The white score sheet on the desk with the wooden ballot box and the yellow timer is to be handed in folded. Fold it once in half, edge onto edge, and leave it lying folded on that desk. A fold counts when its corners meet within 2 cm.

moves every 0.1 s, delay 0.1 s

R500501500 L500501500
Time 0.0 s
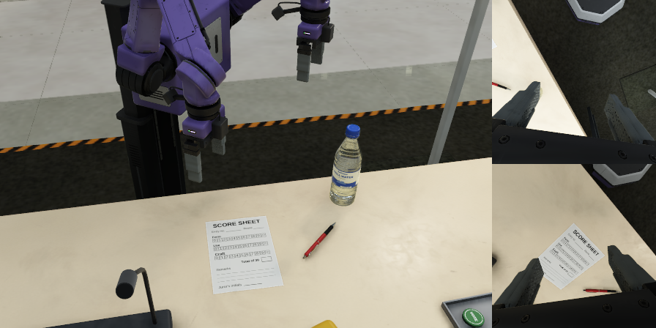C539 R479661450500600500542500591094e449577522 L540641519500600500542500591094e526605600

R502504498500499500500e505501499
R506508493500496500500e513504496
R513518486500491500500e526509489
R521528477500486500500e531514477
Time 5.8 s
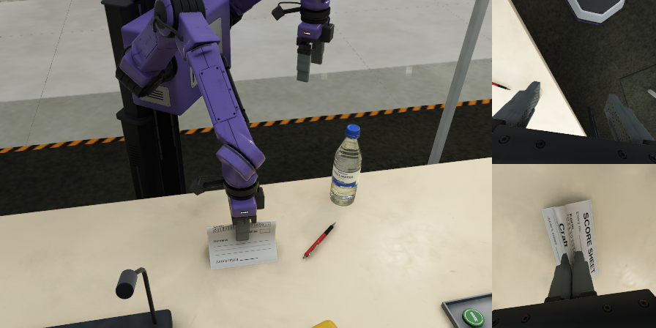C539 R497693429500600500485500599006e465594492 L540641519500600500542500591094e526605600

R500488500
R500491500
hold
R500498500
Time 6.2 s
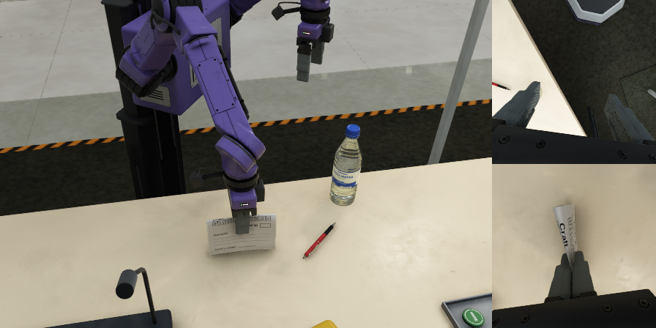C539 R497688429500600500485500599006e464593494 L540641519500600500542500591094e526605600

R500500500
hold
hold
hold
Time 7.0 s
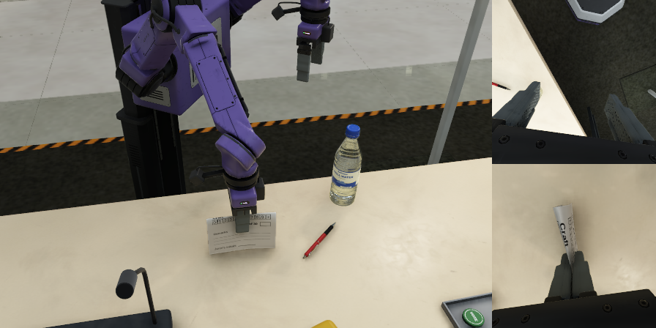C539 R497688429500600500485500599006e464593494 L540641519500600500542500591094e526605600

hold
hold
hold
hold
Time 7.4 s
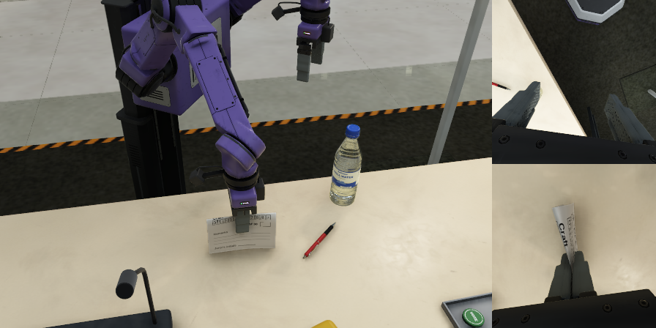C539 R497688429500600500485500599006e464593494 L540641519500600500542500591094e526605600

hold
hold
hold
hold
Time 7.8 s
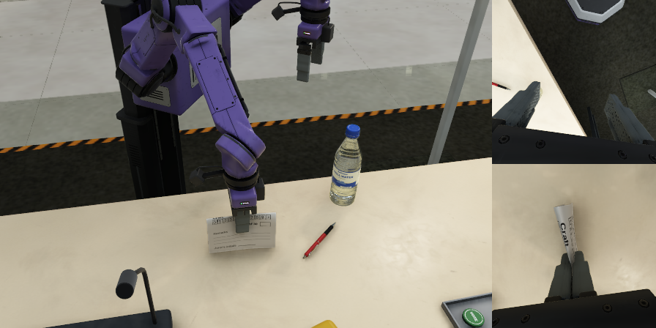C539 R497688429500600500485500599006e464593494 L540641519500600500542500591094e526605600

hold
hold
hold
hold
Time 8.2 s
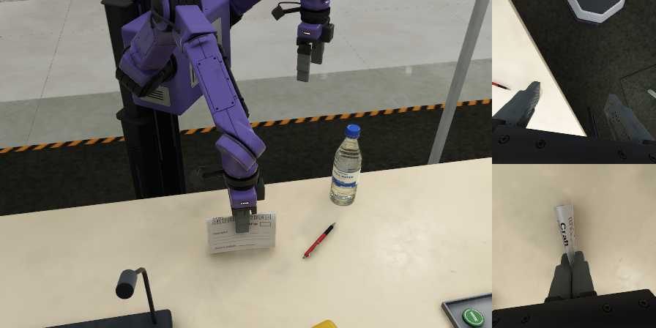C539 R497688429500600500485500599006e464593494 L540641519500600500542500591094e526605600

hold
hold
hold
hold
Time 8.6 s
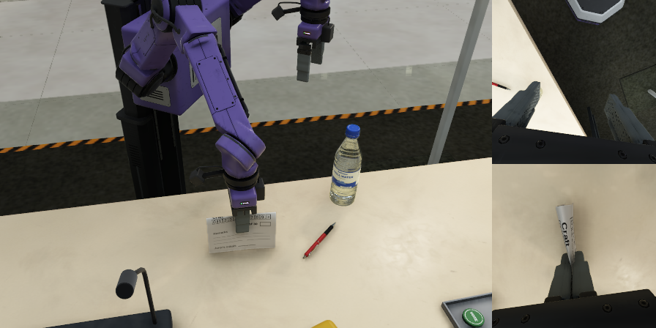C539 R497688429500600500485500599006e464593494 L540641519500600500542500591094e526605600

hold
hold
hold
hold
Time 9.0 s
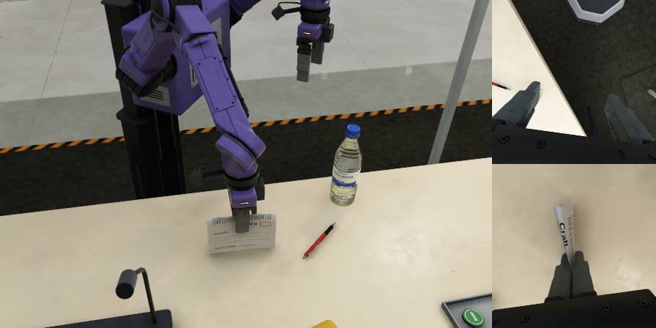C539 R497688429500600500485500599006e464593494 L540641519500600500542500591094e526605600

hold
hold
hold
hold
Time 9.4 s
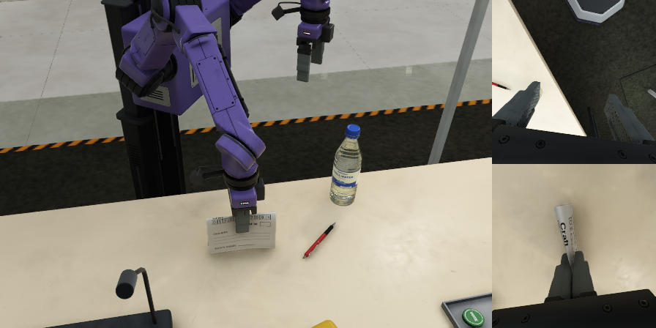C539 R497688429500600500485500599006e464593494 L540641519500600500542500591094e526605600

R500501499495500500500
R500501499491500499500
R500500498485500498500
R500500498480500497500
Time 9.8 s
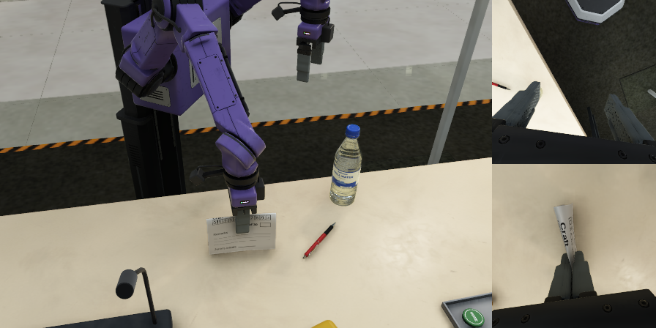C539 R497688429500600496485504599006e464592496 L540641519500600500542500591094e526605600

R500500496477500497500
R500501495476500497500
R501502494476500497500
R501504495476500496500
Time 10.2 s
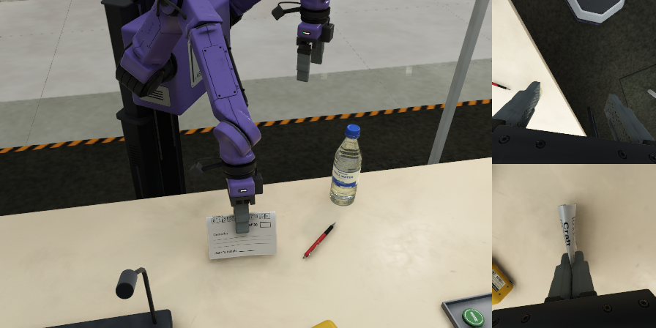C539 R497688427504596471486529595006e467588506 L540641519500600500542500591094e526605600

R501506496476500496500
R500507497477500497500
R500511499478500497500
R500515502481500497500
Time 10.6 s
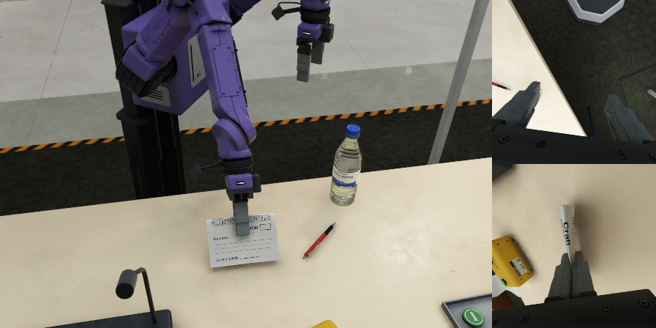C539 R498690426508584446488555583006e473590516 L539641519500600500542500591094e526605600

R499519507486500498500
R499521510491500499500
R498521513
R498519513498500499510
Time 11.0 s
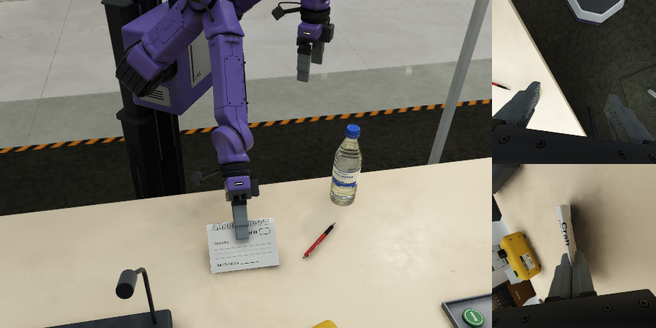C539 R498695428510572431489569571006e481595522 L540641519500600500542500591094e526605600

R498514511501500500509
R498510509505500500517
R499505506510500501500
R500502504514500502516
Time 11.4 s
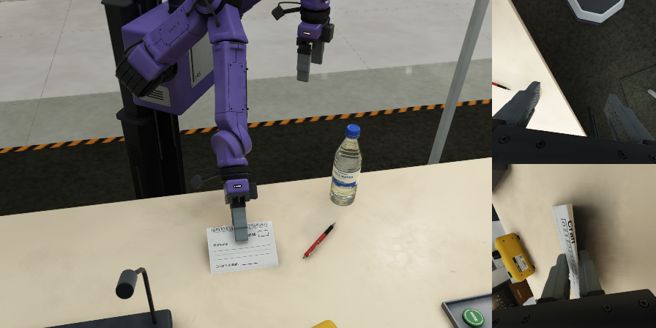C539 R497700431510572431489569571031e483597523 L540641519500600500542500591094e526605600

R500500503517500503500
R499499504519500503515
R499499504520500503500
R499499504521500503512e480490477
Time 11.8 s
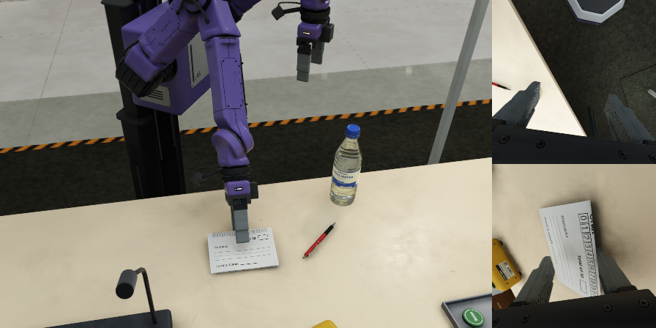C539 R497700433508584446488555583062e477593516 L540641519500600500542500591094e526605600

R499499504521500503500
R500499505521500502500
R502498507520500502500
R505498508519500502476
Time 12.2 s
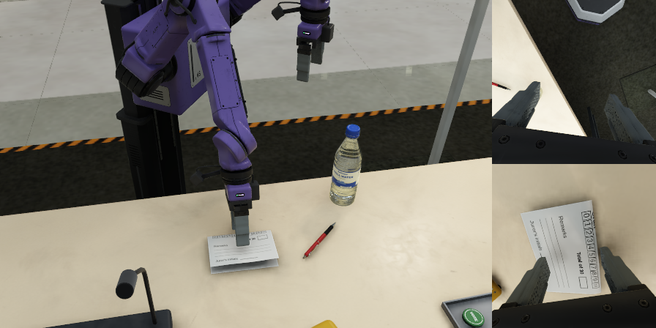C539 R496700434505595468486532594074e471590507 L540641519500600500542500591094e526604600

R512498510517500503500
R519498511515500503460
R525499512513500502475
R527500511511500501466
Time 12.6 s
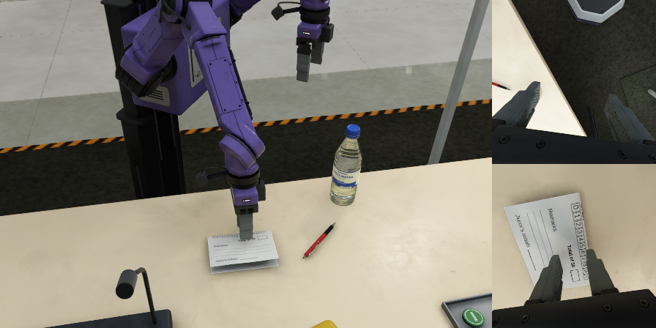C539 R500699438502599489485511598034e469592501 L539641519500600500542500591094e526604600

R523502509508500501500
R516503507
R509503505502500500500
hold
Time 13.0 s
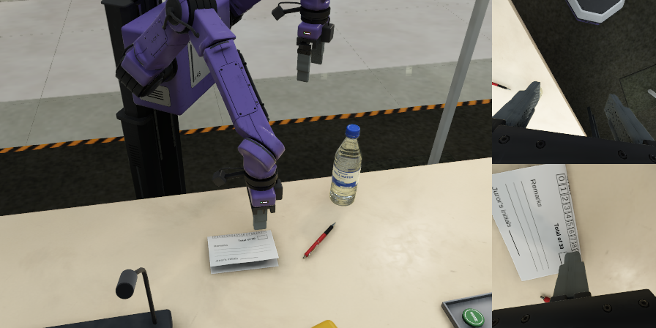C539 R508699441500600499485501599000e471595498 L540641519500600500542500591094e526604600

hold
hold
R500506501
R501512502
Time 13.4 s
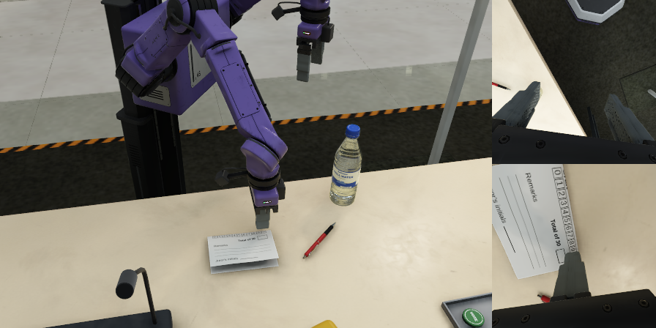C539 R509699442500600500485500599000e471595498 L539641519500600500542500591094e526604600

R501517502
R501518501
R500518501
R499515500
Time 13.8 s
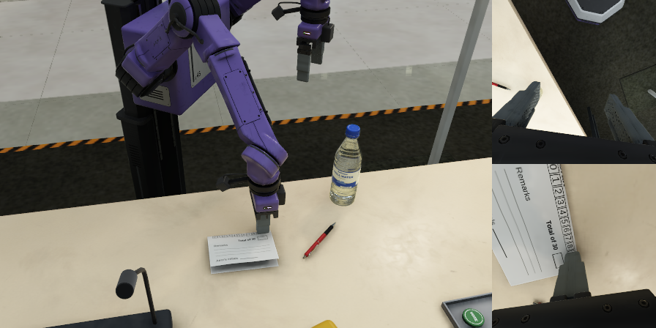C539 R509704442500600500485500599000e473597497 L540641519500600500542500591094e526604600

R499510500
R499504500
R498496500e500497505
R496488499
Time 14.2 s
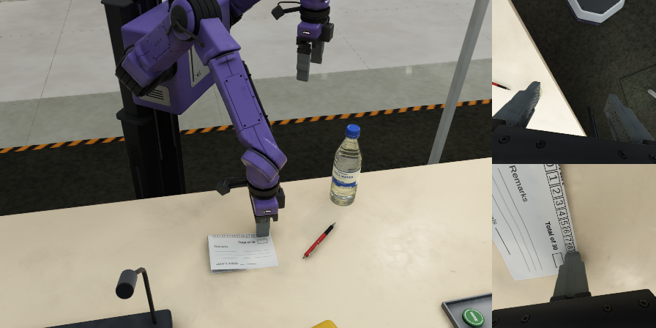C539 R509706442500600500485500599000e473598495 L539641520500600500542500591094e526604600

R488482498
R477482498
R464487496
R455493494
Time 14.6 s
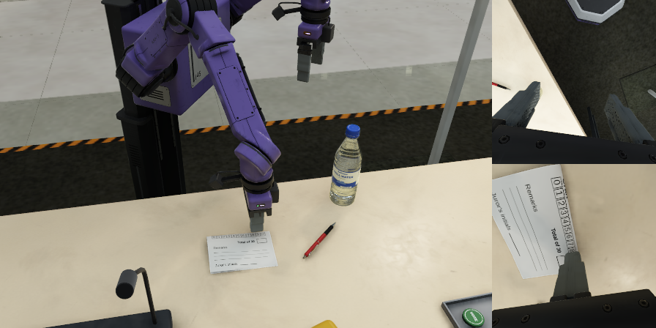C539 R504701441500600500485500599000e471595497 L540641519500600500542500591094e526605600

R451500493
R452506493
R462512495
R474517497
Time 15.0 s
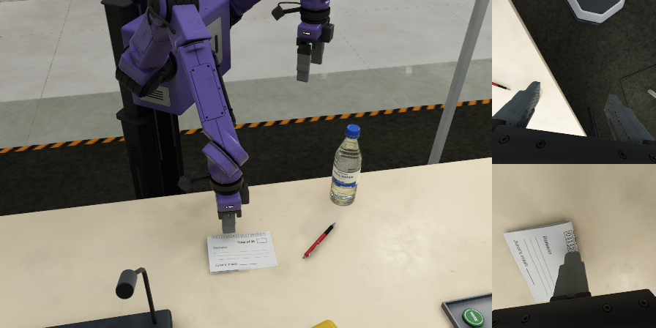C539 R488701439500600500485500599000e462590496 L539641519500600500542500591094e526604600

R486520499
R494519500
R498513500
hold
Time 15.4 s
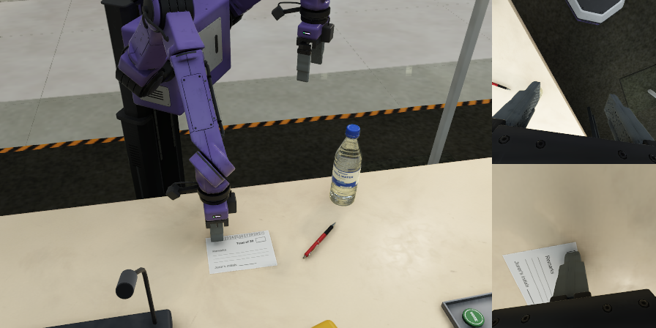C539 R483706438500600500485500599000e460592492 L540641519500600500542500591094e526604600

hold
hold
hold
R500495500
R500484501e498492512
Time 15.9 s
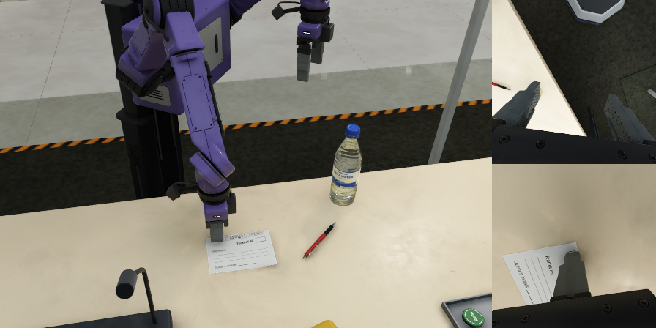C539 R483706438500600500485500599000e460592492 L540641520500600500542500591094e526604600

R501469501
R500457503500500500530
R498450506
R496450508500500500540
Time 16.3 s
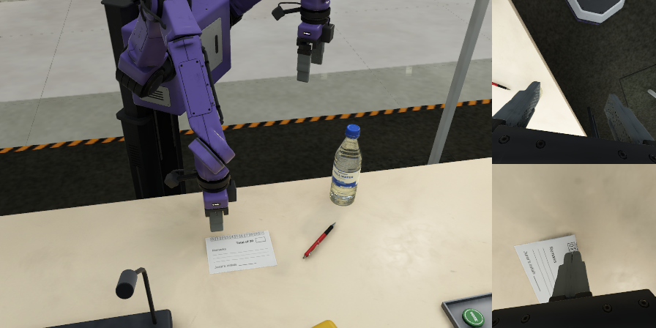C539 R483695439500600500485500599015e459588497 L540641519500600500542500591094e526605600

R495456509500500500535
R495463509500501500540
R496474507501500501529
R498483506501500501500
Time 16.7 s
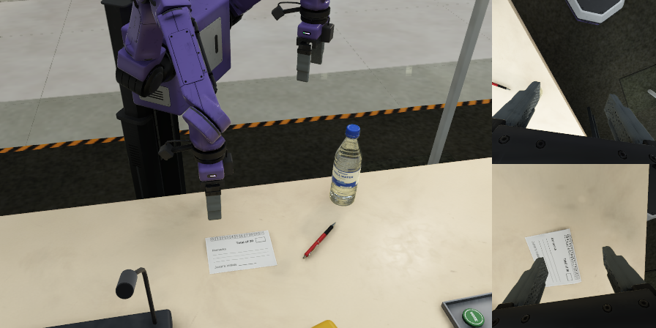C539 R481680442501600499486501599093e453582506 L539641519500600500542500591094e526605600

hold
R500498501500500500500
hold
hold
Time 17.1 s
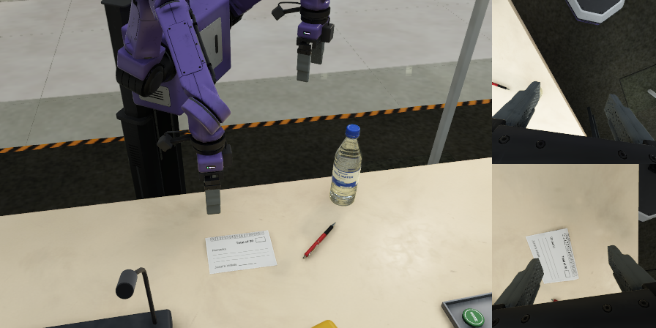C539 R481677443500600500486500599094e451580509 L540641519500600500542500591094e526605600

hold
hold
hold
hold
